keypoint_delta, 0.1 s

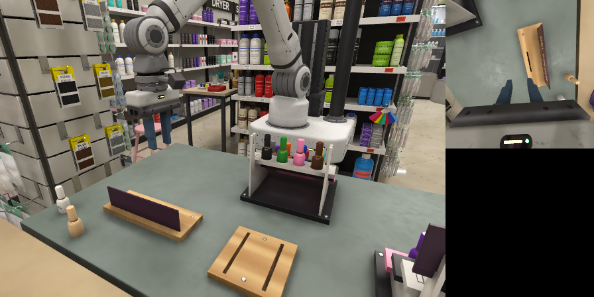R -151 199 538, 1 100 1, -61 1 -79, 32. Base. Camera 366, -1 38 93, 100 1 0

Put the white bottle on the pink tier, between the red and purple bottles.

R434510490485501506509500492 B500500500
